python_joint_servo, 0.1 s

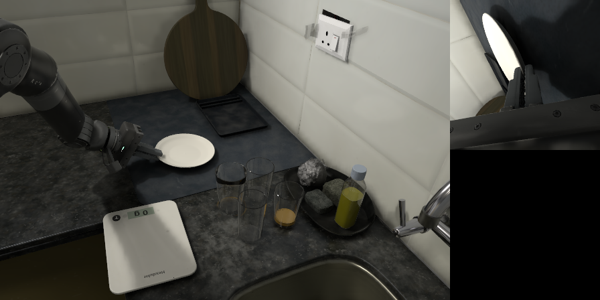R joints 60 40 28 110 -108 55 45, 472 -515 879, 1 -83 -56, 0 56 -83, 4. Camera -364 -365 1488, 75 -32 -58, -38 -92 1
arm.servo_j([1.048, 0.691, 0.484, 1.927, -1.878, 0.967, 0.792])
arm.gripper.move(0.004)

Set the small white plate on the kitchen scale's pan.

arm.servo_j([1.055, 0.655, 0.495, 1.931, -1.851, 0.964, 0.761])
arm.gripper.move(0.000)
